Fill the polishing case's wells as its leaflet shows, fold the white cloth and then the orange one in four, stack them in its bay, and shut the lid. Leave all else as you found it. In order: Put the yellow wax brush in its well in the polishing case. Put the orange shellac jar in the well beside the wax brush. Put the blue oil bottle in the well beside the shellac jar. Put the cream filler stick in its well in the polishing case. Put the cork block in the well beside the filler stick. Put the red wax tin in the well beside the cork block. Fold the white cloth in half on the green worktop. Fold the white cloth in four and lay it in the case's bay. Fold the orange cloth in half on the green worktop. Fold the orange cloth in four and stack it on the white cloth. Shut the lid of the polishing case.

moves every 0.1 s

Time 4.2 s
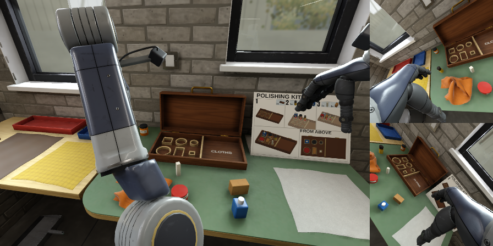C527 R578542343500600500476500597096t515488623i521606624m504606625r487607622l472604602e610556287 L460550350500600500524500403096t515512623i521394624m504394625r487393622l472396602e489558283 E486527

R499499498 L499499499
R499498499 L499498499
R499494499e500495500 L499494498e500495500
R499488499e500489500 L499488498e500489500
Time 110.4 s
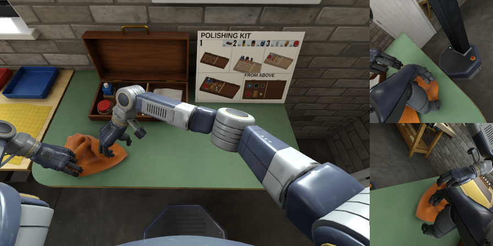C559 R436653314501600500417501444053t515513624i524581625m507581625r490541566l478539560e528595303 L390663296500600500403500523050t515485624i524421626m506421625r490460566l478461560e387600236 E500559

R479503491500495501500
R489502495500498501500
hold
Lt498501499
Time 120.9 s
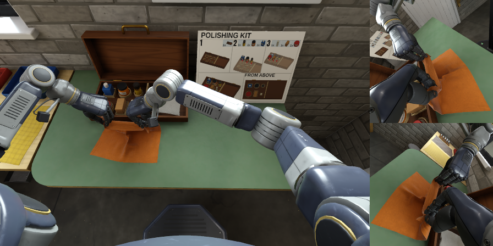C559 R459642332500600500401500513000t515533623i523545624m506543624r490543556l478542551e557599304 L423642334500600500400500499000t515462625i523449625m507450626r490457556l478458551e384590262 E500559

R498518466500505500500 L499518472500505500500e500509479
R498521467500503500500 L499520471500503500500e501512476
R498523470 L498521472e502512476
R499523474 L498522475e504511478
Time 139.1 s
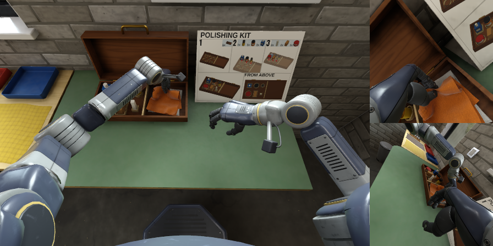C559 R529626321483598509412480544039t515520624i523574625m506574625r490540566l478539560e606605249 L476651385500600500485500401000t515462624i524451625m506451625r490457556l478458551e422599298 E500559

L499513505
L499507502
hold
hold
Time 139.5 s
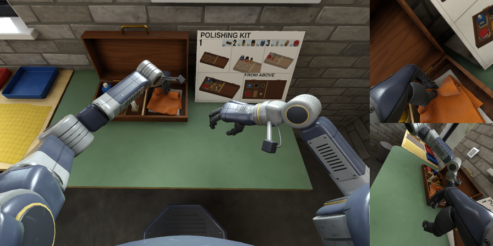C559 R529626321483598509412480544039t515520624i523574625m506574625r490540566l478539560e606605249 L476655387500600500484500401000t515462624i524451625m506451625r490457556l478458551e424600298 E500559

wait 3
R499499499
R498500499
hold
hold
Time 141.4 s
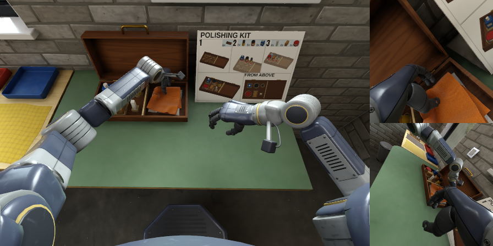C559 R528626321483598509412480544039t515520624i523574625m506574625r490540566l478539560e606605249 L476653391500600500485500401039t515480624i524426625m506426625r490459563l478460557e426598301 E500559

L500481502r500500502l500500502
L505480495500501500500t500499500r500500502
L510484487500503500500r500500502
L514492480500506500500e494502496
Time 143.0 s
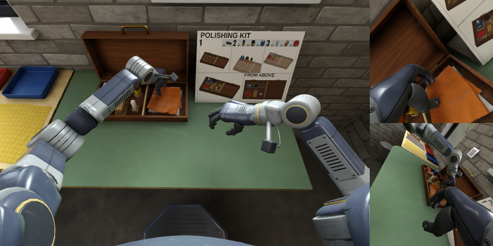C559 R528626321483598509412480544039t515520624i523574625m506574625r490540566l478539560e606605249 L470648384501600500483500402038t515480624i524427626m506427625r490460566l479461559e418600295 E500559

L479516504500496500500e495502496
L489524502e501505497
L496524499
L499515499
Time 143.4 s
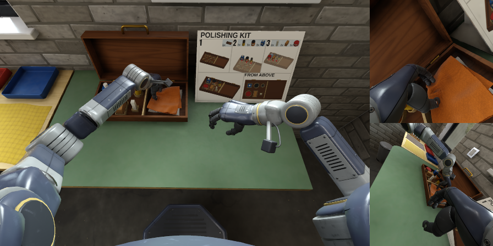C559 R528626321483598509412480544039t515520624i523574625m506574625r490540566l478539560e606605249 L465657384500600500485500401038t515480624i524427626m506427625r490460566l479461559e417602293 E500559

L500499498501500500500
L500482499503499500500
L499467500505499500500
L498456501506499500500
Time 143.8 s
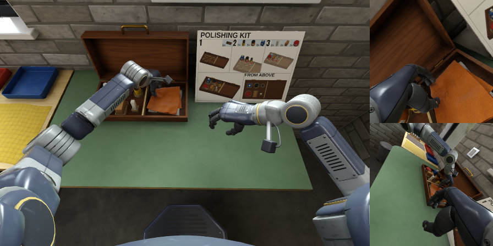C559 R528626321483598509412480544039t515520624i523574625m506574625r490540566l478539560e606605249 L465648385500600505486505401038t515480624i524427626m507427625r490460566l479461559e416602292 E500559

L497451502508498499500e489491501
L497451503509497499500e490491501
L495451506510497499500e492491502
L494452509511497499500e493491503
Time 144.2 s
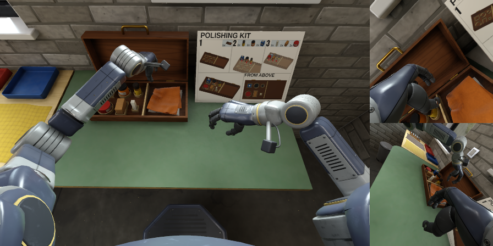C559 R528626321483598509412480544039t515520624i523574625m506574625r490540566l478539560e606605249 L464627388501598519490519402038t515480624i524427626m507427625r490460566l479461559e411599292 E500559

L492453512512497499500e494490505
L490454515512497499500e495489506
L488457520511497499500
L486461524511497499500
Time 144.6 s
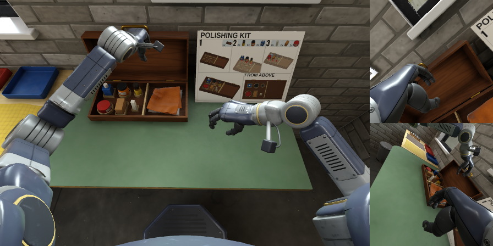C559 R528626321483598509412480544039t515520624i523574625m506574625r490540566l478539560e606605250 L459607397501593536495536407038t515480624i524427626m507427625r490460566l479461559e409594295 E500559

L484466528511498499500
L482469532510498499500
L482473532508498499500
L484478529507498499500e503483512
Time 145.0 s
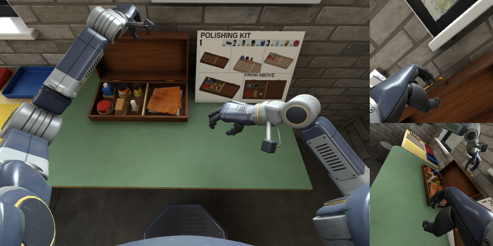C559 R528626321483598509412480544039t515520624i523574625m506574625r490540566l478539560e606605249 L451594411501588548498548412038t515479624i524427626m507427625r490460566l479461559e410588299 E500559

L487489522506499500500
L491498515504499500500
L495501507
hold
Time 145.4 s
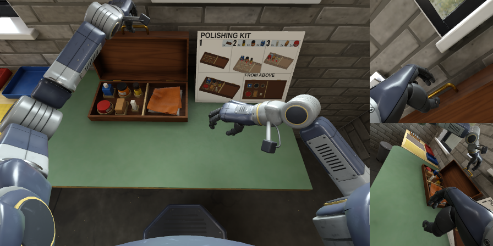C559 R528626321483598509412480544039t515520624i523574625m506574625r490540566l478539560e606605249 L448593417501585552499552415038t515479624i524427626m507427625r490460566l479461559e411585301 E500559

hold
hold
L500504501t500496500i500505500m500504500
L501508504t500495500i500506500m500505500
L501510505i500506500m500505500
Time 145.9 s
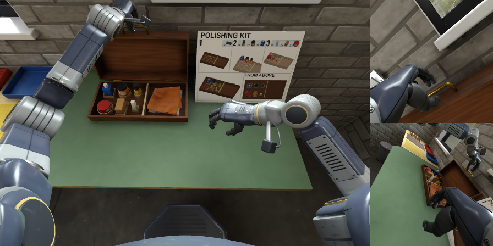C559 R528626321483598509412480544039t515520624i523574625m506574625r490540566l478539560e606605249 L448595419501585552499552415029t515476624i524432626m506431625r490460566l479461559e411585302 E500559

L500510504t500496500i500506500m500505500
L500510504t500496500i500506500m500505500
L500508504t500496500i500506500m500505500
L500505502t500496500i500507500m500505500
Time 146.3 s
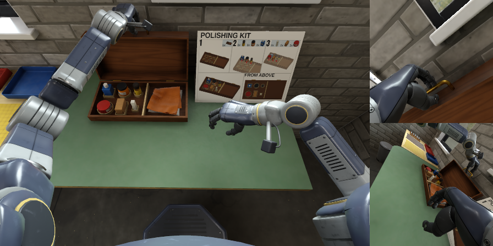C559 R528626321483598509412480544039t515520624i523574625m506574625r490540566l478539560e606605249 L448600421501585552499552415018t515471624i524439626m506437625r490460566l479461559e413586302 E500559

Lt500496500i500507500m500505500
Lt500496500i500507500m500505500
Lt500495500i500507500m500506500
Lt500495500m500506500
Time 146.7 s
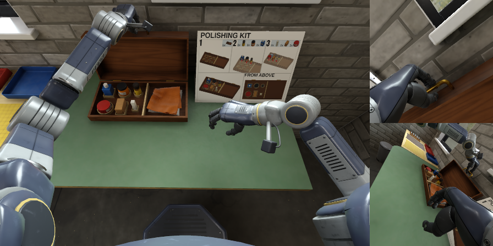C559 R528626321483598509412480544039t515520624i523574625m506574625r490540566l478539560e606605249 L448600421501585552499552415006t515466624i525445627m506444626r490460566l479461559e414587302 E500559

Lt500495500i499503499m500506500
Lt500495500m500505500
L499500497t500495500i499502499
L499499490501500500500t500496498i499505498m500502498
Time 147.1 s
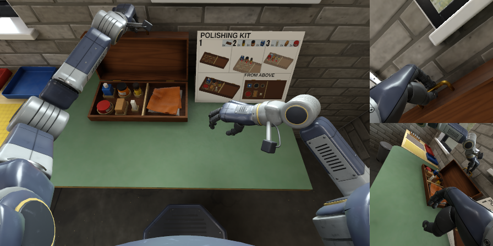C559 R528626321483598509412480544039t515520624i523574625m506574625r490540566l478539560e606605249 L448599420501585552499552415000t515463625i524448626m507449626r490460566l479461559e413587302 E500559

L499499482502500500500t501491496i499508497m499503497r500500498l500500498
L499498472503500500500t501486494i498510496m499505497r500500497
L498498463503500500500t502485495r500500497l501500497e485520477
L498501456503500500500r500500497e485524470
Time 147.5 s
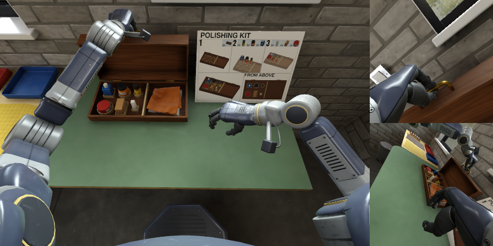C559 R528626321483598509412480544039t515520624i523574625m506574625r490540566l478539560e606605249 L448598408501583556499556417000t515463624i524451625m506453623r490460563l479461557e409594295 E500559

L498504451504500501500i497506498r500500497l501499497e489530464
L498509448505500501500r500500497e494534458
L498513448505500500500
L498516449504500500500t501486495r500500497l500500498
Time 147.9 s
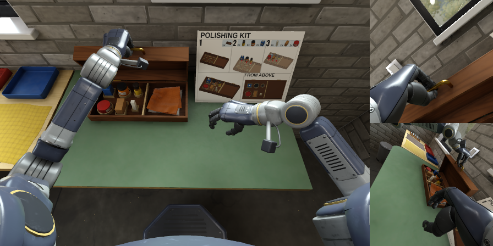C559 R528626321483598509412480544039t515520624i523574625m506574625r490540566l478539560e606605250 L448602386501578562500562422000t516461624i523451625m506453623r491460560l479460554e406608277 E500559

L498520451504500500500
L498523455505500500500e522532440
L498525458505500501500t500487495r499499498l500499499e530528438
L498522466504500501500e538523446
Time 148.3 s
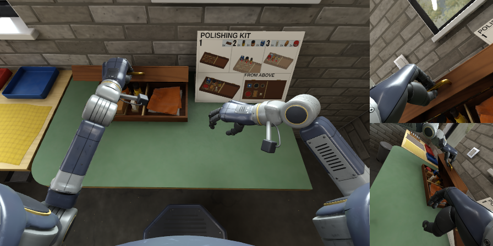C559 R528626321483598509412480544039t515520624i523574625m506574625r490540566l478539560e606605250 L448613368500574567499567426000t516461624i523451625m506453623r490460557l479459552e417623251 E500559

L498517475503500500500l500499499e532513459
L498514480503501500500t499487495r500498499l500499499e515504469
L498514481503501500500e500498473
L498516480502500500500e487493476
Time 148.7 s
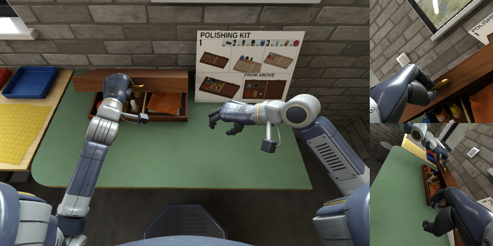C559 R528626321483598509412480544039t515520624i523574625m506574625r490540566l478539560e606605249 L448620360501571571499571429000t516461624i523451625m506453623r490458556l478458551e426626235 E500559

R499499498500500500500 L498520480502500500500e471487480
L499522480502500500500e461483486
L499523480502500500500e460481491
L498528481503500500500e466481494
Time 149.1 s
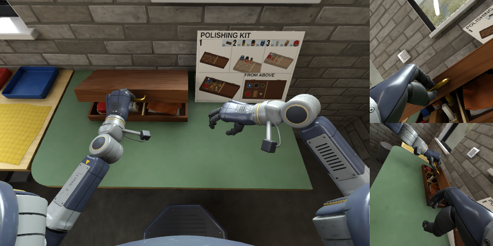C559 R528626321482598509412480544039t515520624i523574625m506574625r490540566l478539560e606605250 L448630353500568573500573432000t515462624i523450626m506453623r490458556l478458551e413620228 E500559

L499532481504500500500e472482496
L499534482504501500500e474484503
L499532485504501500500e475486513
L499526489503501500500e479488518
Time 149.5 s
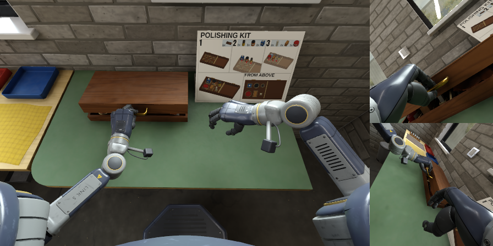C559 R528626321483598509412480544039t515520624i523574625m506574625r490540566l478539560e606605249 L448645348501564577500577436000t515461624i523450626m506453623r490458556l478458551e402614230 E500559

L500519492502500500500e484491518
L500512494501500500500e489493515
L500506495e492495511
L499503496e494496508
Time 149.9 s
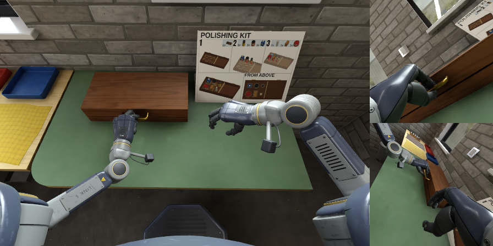C559 R528626321483598509412480544039t515520624i523574625m506574625r490540566l478539560e606605249 L448650346501563578500578437000t515461624i523449626m506453623r490458556l478458551e397611236 E500559

L500501496501500500500e495496507
L500500496e496496506
L500500497e497498503
L499500497
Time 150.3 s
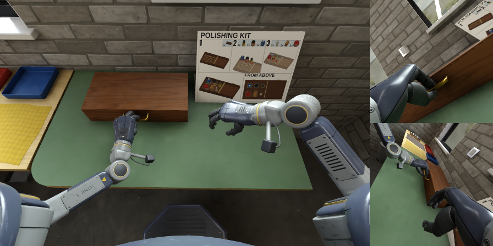C559 R528626321483598509412480544039t515520624i523574625m506574625r490540566l478539560e606605249 L448651346501562578500578438000t515461624i524449626m506453623r490458556l478458551e396610238 E500559

L500500496
L500501497t499488496r500499499
L500502497
hold
L500502497
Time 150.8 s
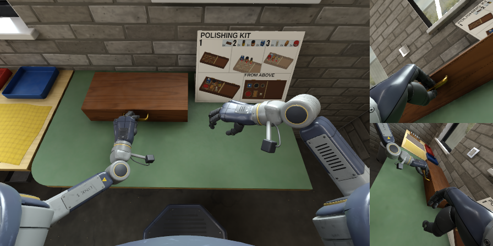C559 R528626321483598509412480544039t515520624i523574625m506574625r490540566l478539560e606605250 L448652346501562578500578438000t515460624i524448626m506452624r490457556l478458551e396610239 E500559

L500502497500501501500
hold
L500499499500500500500
hold
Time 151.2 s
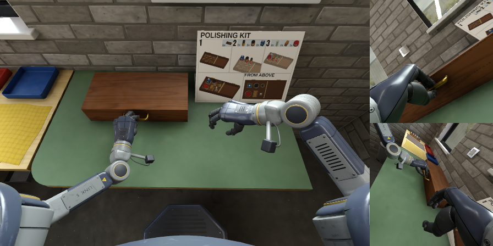C559 R528626321483598509412480544039t515520624i523574625m506574625r490540566l478539560e606605250 L448652346501562578500578438000t515460624i524448626m506452624r490457556l478458551e396610239 E500559

hold
hold
hold
L500499499500500500500
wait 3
Lt499493497i499506498m500501499
Lt500498500i500501500m500501500
Lt500501500i500499500m500499500
Lt500502500i500496501m500497500
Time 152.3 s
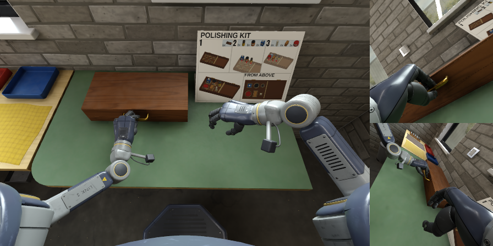C559 R528626321483598509412480544039t515520624i523574625m506574625r490540566l478539560e606605250 L448651347501562578501578438000t515462624i524448626m506452624r490457556l478458551e396610239 E500559

Lt500503499i500496500m500496500
Lt500505500i500494500m500492501r500500501l500500501
Lt500513500i500481499m500484501r500502504l500502504
Lt500518501i500475497m500482501r500501504l500501503
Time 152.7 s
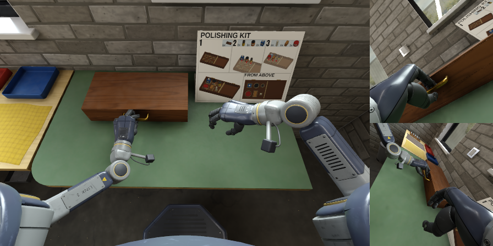C559 R528626321483598509412480544039t515520624i523574625m506574625r490540566l478539560e606605250 L448651347501562578501578438012t515469624i524441628m506442624r490458557l478459552e396610239 E500559

Lt500512500i499481497m500484501r500502506l501502505
Li500486498m501487501l500500503
Li500490500m501489502r500501505l500500503
Li501492500m501490501r500500502l500500502
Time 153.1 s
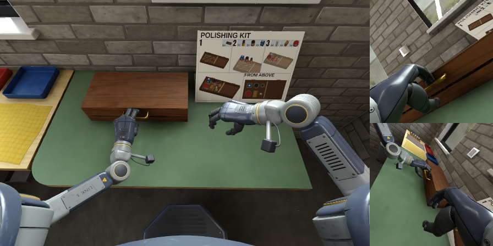C559 R528626322483598509412480544039t515520624i523574625m506574625r490540566l478539560e606605251 L448652346501562578501578438038t515481624i523425623m506429624r490460564l478460557e396610240 E500559

Lr500500502
Li501495501m501492501
L499499501l501500501
L499497496500500501500i501496502
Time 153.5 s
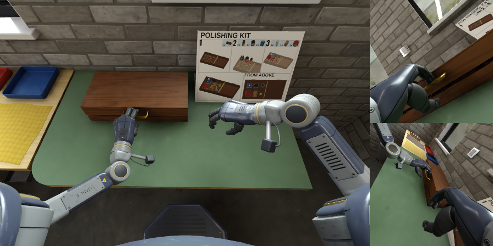C559 R528626322483598509412480544039t515520624i523574625m506574625r490540566l478539560e606605251 L448651346501562578500578438042t515481624i524423624m507424625r490460566l479460559e396610239 E500559

L499493490i501497502l500501501e490490502
L500487485m500497501e485485502
L500479484500501500500i500503500m499503500e483483500
L500468486i499505500m499505500e481479502
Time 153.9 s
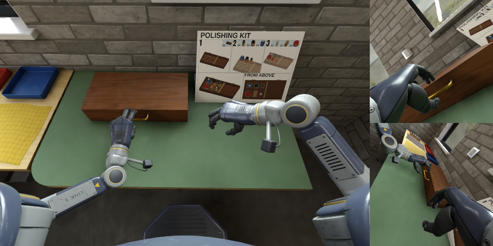C559 R528626321483598509412480544039t515520624i523574625m506574625r490540566l478539560e606605250 L447644340501562579500579438044t515481624i524422625m506422626r490460566l478461560e390604239 E500559

L500461489e483479500
L500460493e488484496
L500464497i500501500m500501500
L500472498500500500500
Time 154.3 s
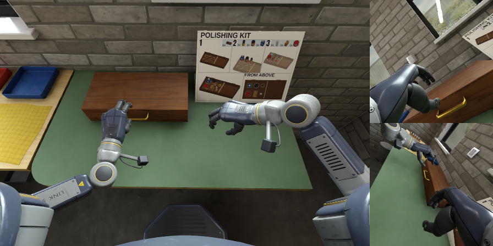C559 R528626321483598509412480544039t515520624i523574625m506574625r490540566l478539560e606605250 L448628338501562578499578438041t515481624i524425625m506425626r490460566l478461560e385597238 E500559

L500481498
L500491499
hold
hold
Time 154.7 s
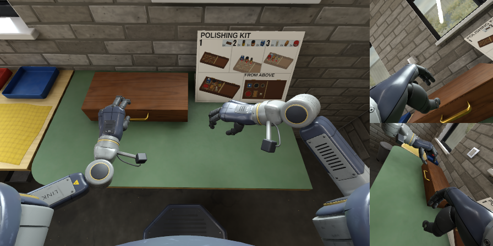C559 R528626321483598509412480544039t515520624i523574625m506574625r490540566l478539560e606605250 L447625337501562578499578438040t515481624i524425625m506425626r490460566l478461560e384595237 E500559

hold
hold
hold
hold
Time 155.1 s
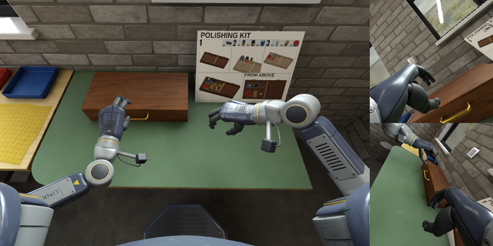C559 R528626321483598509412480544039t515520624i523574625m506574625r490540566l478539560e606605250 L448625338501562578499578438040t515481624i524425625m506425626r490460566l478461560e384596238 E500559

hold
hold
hold
hold
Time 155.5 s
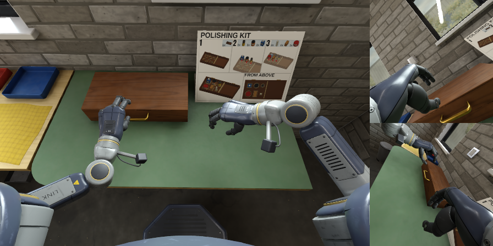C559 R528626321483598509412480544039t515520624i523574625m506574625r490540566l478539560e606605250 L448625338501562578499578438040t515481624i524425625m506425626r490460566l478461560e384596238 E500559

done
